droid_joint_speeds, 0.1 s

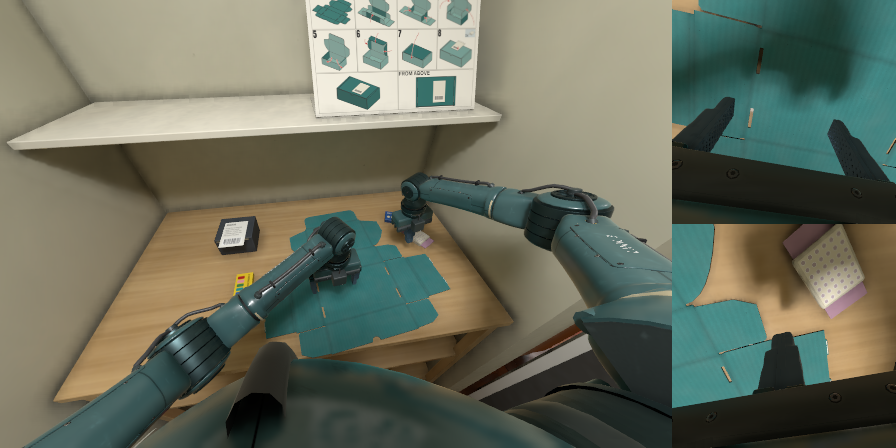R joints 71 43 -91 63 76 -75 21, 547 -374 67, -1 -14 -99, 3 -99 14, 0. L joints 44 -9 -61 71 29 -99 63, 435 -94 73, 9 1 -100, 2 -100 -1, 100. Torso joints 474. Base. Head -14 43. Camera 109 -20 607, 71 -17 -68, -24 -97 0

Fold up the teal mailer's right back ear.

[-0.26, -0.32, 0.02, -0.58, -0.03, 0.23, -0.17, 1.00, 0.00, 0.00, 0.00, 0.01, 0.00, 0.00, 0.01, 0.09, 0.001, 0.000, 0.000, 0.00, 0.00, 0.00]
